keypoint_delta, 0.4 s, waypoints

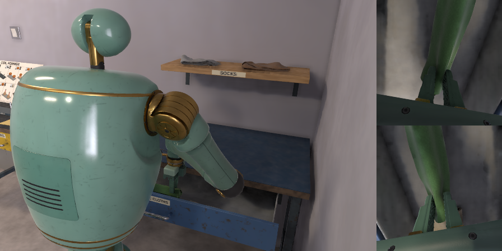R -49 673 1004, -5 100 1, 37 1 93, 16. L -216 673 1071, 4 100 -2, -37 0 -93, 14. Base. Camera 1390, 1 36 93, 100 -2 0

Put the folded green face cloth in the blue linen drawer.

R500521500502501506498500498 L500522501502500505498499497
